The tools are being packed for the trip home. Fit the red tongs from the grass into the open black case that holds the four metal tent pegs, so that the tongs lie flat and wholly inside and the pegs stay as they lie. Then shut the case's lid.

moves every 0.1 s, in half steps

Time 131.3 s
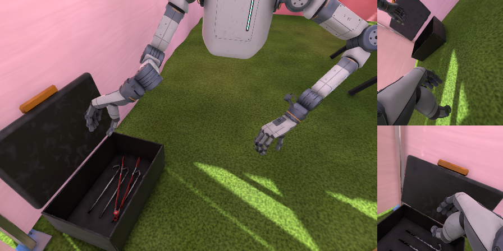C542 R432609370471589466405477522040t515520624i521574626m504576625r488577622l472579610e464590447 L576651385502597474600500509057t515490624i521417625m504417626r488417622l472415609e644564425

R488394494496516515500m500501500
R483398497496518515500
R471406504496518515500
R456418510496518515500e500482473
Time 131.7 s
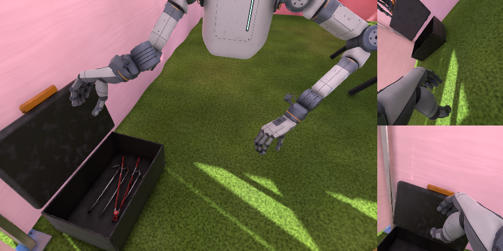C542 R426587370456584469412467535044t515517625i521577625m504576625r488577622l472579610e462584439 L576651385502597474600500509057t515490624i521417625m504417626r488417622l472415609e644564425

R440430517495518516500e510494480
R433450520496516515500e513502488
R428466523497514512500e508502494
R432482523497510510500e497500502
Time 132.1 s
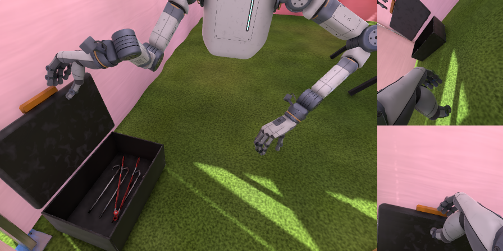C542 R411577374446579472420461545044t515517625i521577625m504576625r488577622l472579610e464584435 L576651385502597474600500509057t515490624i521417625m504417626r488417622l472415609e644564425

R441496521498506507500
R451502518499504506500
R467502512
R480502507500502500500
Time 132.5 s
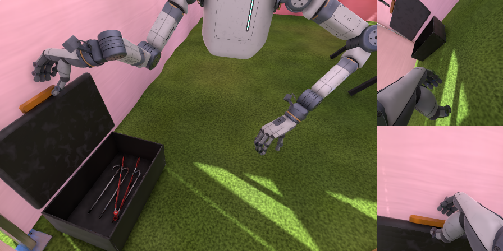C542 R402577378443577473422459547044t515517625i521577625m504576625r488577622l472579610e461583438 L576651385502597474600500509057t515490624i521417625m504417626r488417622l472415609e644564425

R491502502500502500500
hold
hold
R498504501
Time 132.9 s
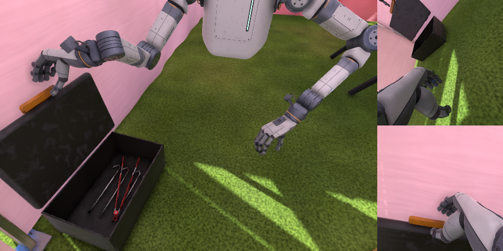C542 R401578378442577473423459548044t515517625i521577625m504576625r488577622l472579610e461583438 L576651385502597474600500509057t515490624i521417625m504417626r488417622l472415609e644564425

R497510502
R494518502
R494526502
R497534502
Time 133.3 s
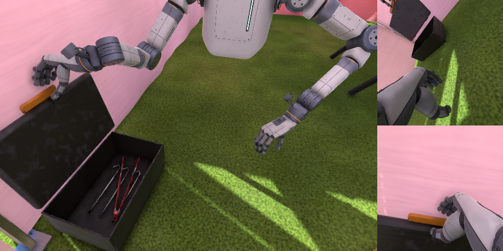C542 R400582378442577473423459548044t515517625i521577625m504576625r488577622l472579610e461584439 L576651385502597474600500509057t515490624i521417625m504417626r488417622l472415609e644564425

R498536501t500506499i500495500m500495500r500495500l500496500
R497530500
R500524500i500495500m500495500r500495500
R506510498501498502500t500503500i500499500m499500500l500497500
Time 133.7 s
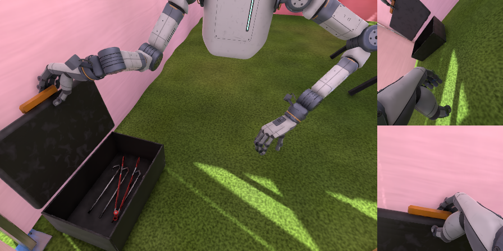C542 R400588378442577473423458548034t515523624i521571625m504571625r488573622l472575610e462586441 L576651385502597474600500509057t515490624i521417625m504417626r488417622l472415609e644564425

R515502497502496503500t501510498i500496499m500499499
R534498490504490505500t501516496i500492498m500497499r500497499
R553498484506486508500m500496499e508510511
R572500477508480511500t500502500i500498500m500499500r500498499l500494500
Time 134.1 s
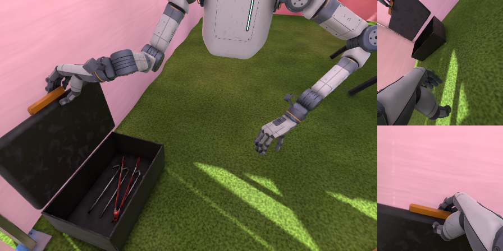C542 R408587376441575471421453539023t516531622i521568624m504569624r488572621l472573610e464588443 L576651385502597474600500509057t515490624i521417625m504417626r488417622l472415609e644564425

R581506472509476513500t500499501r500499500
R589514469511474514500t499496502i500501501l500496500
R591524468512472516500t500499501i500500501m500500501l501500500
R588532468512472516500t500497500m500500501l500504500
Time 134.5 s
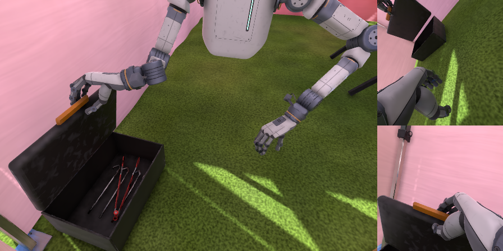C542 R428591369439571466421441519026t515528624i521569626m504569625r488572621l473569610e469592445 L576651385502597474600500509057t515490624i521417625m504417626r488417622l472415609e644564425

R585540467512472516500t500495500i500501500m500501501r500499500e518514511
R580548471511474514500e516512511
R574556475511474514500
R569564476511472514500
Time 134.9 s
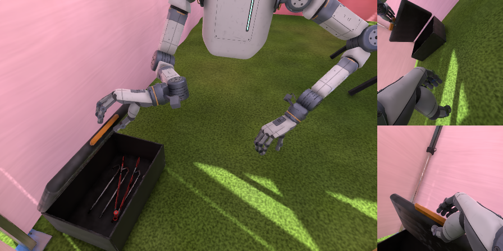C542 R445602363438567459427431498033t515523624i521570625m504570626r488571621l472572610e474595448 L576651385502597474600500509057t515490624i521417625m504417626r488417622l472415609e644564425

R562568477511474514500
R559576479511474514500
R553580481511474514500
R547588486513474515500t499502500
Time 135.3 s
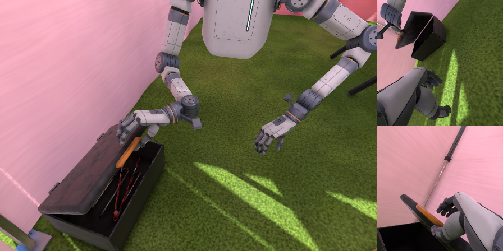C542 R457618358439564452438425479033t516522624i521570625m504570626r488571621l472572610e478597450 L576651385502597474600500509057t515490624i521417625m504417626r488417622l472415609e644564425

R539590489513474515500t499500500i500502500m500502500r500502500l500502500
R530592493511474514500t499499500
R524594495511474514500
R515588497511476512500
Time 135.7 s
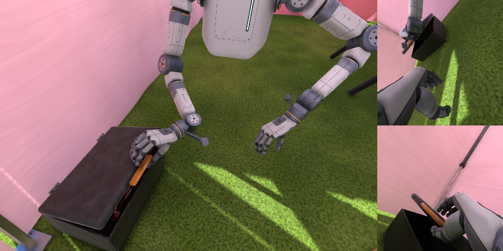C542 R464638356442561446452421462036t515521624i521572625m504572626r488573621l472574610e481598449 L576651385502597474600500509057t515490624i521417625m504417626r488417622l472415609e644564425

R506576498510480507500t499500500
R502556499508486504500
R497540500507492500500
R497532500508496497500
